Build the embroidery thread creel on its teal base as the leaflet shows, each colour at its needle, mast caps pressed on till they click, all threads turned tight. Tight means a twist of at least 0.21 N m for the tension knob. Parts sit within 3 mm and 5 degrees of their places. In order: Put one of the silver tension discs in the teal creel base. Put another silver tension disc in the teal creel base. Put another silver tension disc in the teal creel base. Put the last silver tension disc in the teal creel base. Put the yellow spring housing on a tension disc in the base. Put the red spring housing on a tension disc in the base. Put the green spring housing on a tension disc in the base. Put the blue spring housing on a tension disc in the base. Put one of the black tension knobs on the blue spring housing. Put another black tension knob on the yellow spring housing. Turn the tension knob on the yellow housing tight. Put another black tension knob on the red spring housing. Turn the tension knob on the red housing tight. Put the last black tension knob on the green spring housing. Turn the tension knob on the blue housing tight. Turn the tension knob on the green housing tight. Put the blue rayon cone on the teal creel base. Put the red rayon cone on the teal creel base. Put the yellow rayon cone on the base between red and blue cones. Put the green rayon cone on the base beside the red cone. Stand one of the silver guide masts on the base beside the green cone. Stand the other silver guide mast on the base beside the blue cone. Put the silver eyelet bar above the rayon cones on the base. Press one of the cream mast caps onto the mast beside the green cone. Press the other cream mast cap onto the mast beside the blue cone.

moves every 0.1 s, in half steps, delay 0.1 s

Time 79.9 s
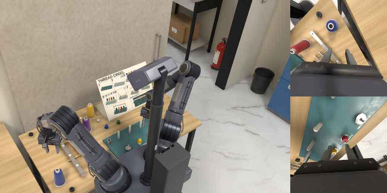C540 R520837576493597477596500474044e569720570 L392818502500600500400500503044e430709456

R407486552500534500500
R407494552499532501500
R408498550499530501500
R408506550500532500500e447536543
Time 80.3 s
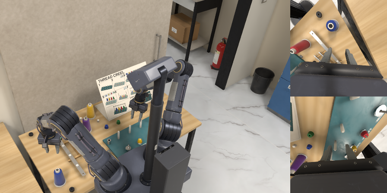C540 R499833588488597478587500451044e560724578 L392818502500600500400500503044e430709455

R410516549501532501500
R413530549501532501500
R425540544503530500500
R448542530503524500500
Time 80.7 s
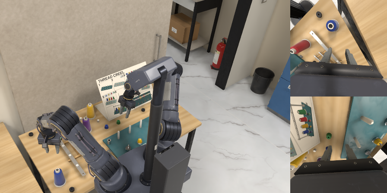C540 R480837599483597481573499432044e548732587 L392818502500600500400500503044e430709455

R473536516501516501500
R492524506501510501500
R497516503501506501500
R499508501
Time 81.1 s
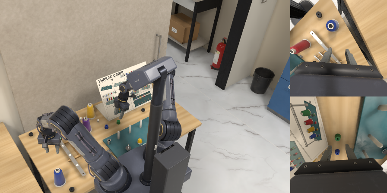C540 R472845603481597484563500423044e540738591 L392818502500600500400500503044e430709455

R500504500500502500500
hold
hold
hold
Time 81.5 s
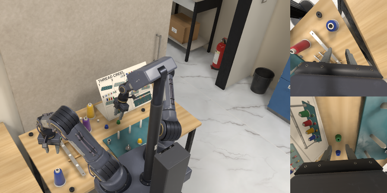C540 R472846604481597484562500422044e539739591 L392818502500600500400500503044e430709455

R503516500
R506534500
R506542500
R503542500
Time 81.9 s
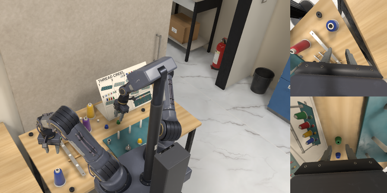C540 R472851604481597484562500422044e538741592 L392818502500600500400500503044e430709455

R503540500
R501534499
R501520499
R501506499
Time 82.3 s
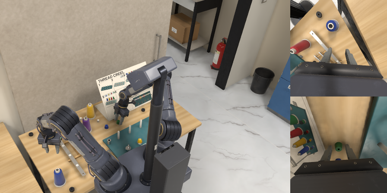C540 R472859604481597484562500422044e536746595 L392818502500600500400500503044e430709455

hold
hold
R501498499500500500469
hold
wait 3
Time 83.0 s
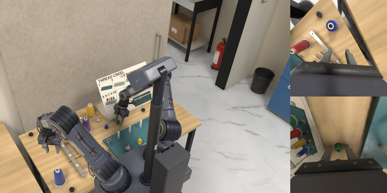C540 R472859604481597484562500422040e536747595 L392818502500600500400500503044e430709455

hold
R501494499
R501472499501498501500
R506446497
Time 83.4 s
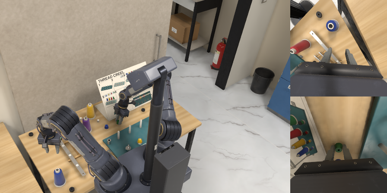C540 R472859604481597484562500422026e536747595 L392818502500600500400500503044e430709455

R523420494500496500500
R542408488499492499500
R565414483499490499500
R583430478500490500500
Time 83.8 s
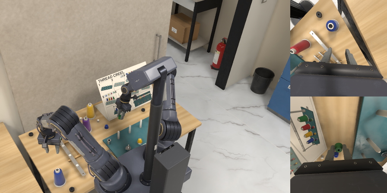C540 R477844603481597484565501424026e544736590 L392818502501600500400501503044e430709455

R597446475500490500500
R604458474499490499500
R604470474497490500500
R609474472500490500500
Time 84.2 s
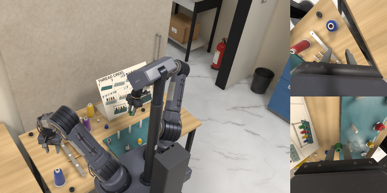C540 R496832598482597483570501429026e559725579 L392818502501600500400501503044e430709455

R609482472500492500500
R612488472499492499500
R612498472499490499500
R609506472500490500500
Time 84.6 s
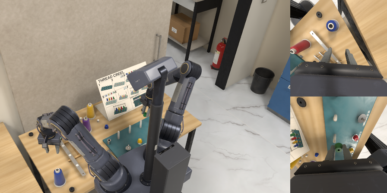C540 R520828592483597482575501433026e571717564 L392818502501600500400501503044e430709455

R602520474500490500500
R592534478500492500500
R561540484499494499500
R528536491500496497500
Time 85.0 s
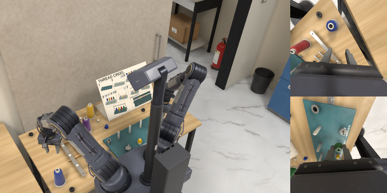C540 R541832587484597481579501439026e576714557 L392818502501600500400501503044e430709455

R510528496
R506520497
R503514497
R501508499
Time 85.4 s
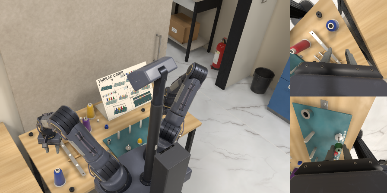C540 R545839586485597480580500440026e578717561 L392818502500600500400500503044e430709456

R501504499501498501500
hold
R500498497500500500500
hold
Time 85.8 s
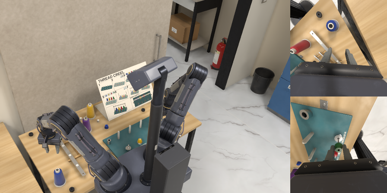C540 R546840586485597481581500441026e578718562 L392818502500600500400500503044e430709455

hold
hold
R500510497
R500522497
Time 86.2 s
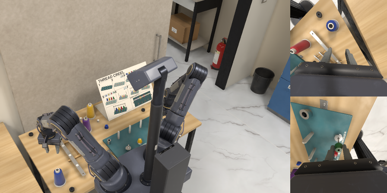C540 R545840586485597480581500441026e578718562 L392818502500600500400500503044e430709455

R500528497
R501528499
R500516497
hold
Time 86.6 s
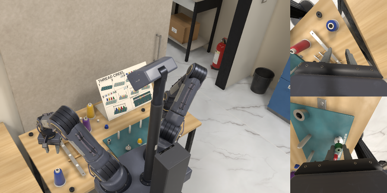C540 R545846586485597480581500441026e579721566 L392818502500600500400500503044e430709455

hold
hold
R500516500
R500534500
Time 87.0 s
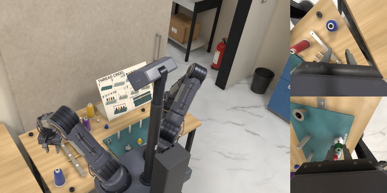C540 R545846586485597480581500441026e579722567 L392818502500600500400500503044e430709455

R501534499
R501520499500500500518
hold
R500502497
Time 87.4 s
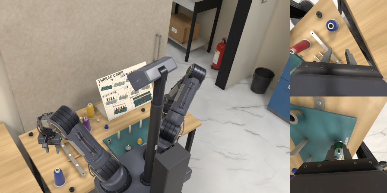C540 R545852586485597480581500441026e579726572 L392818502500600500400500503044e430709456

hold
hold
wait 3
R501476499
R501448499500500500511
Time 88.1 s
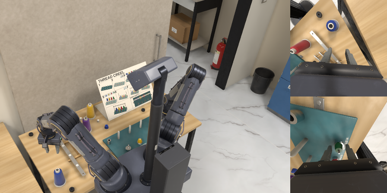C540 R545853586485597480581500441044e579726572 L392818502500600500400500503044e430709455

R499422499
R487412499
R456428502500496500500
R421456503500492500500
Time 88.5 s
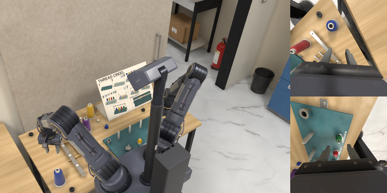C540 R544838586486597480581500441055e577717560 L392818502500600500400500503044e430709455

R400478505499492501500
R394490505499492501500
R400498505500492500500e473526555
R397500505500492500500
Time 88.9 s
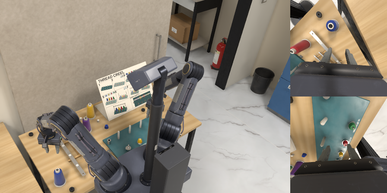C540 R522832587487597479584500446055e571719568 L392818502500600500400500503044e430709456

R397500505501494501500
R397502505501492501500
R395506504501492501500
R398508504500492500500
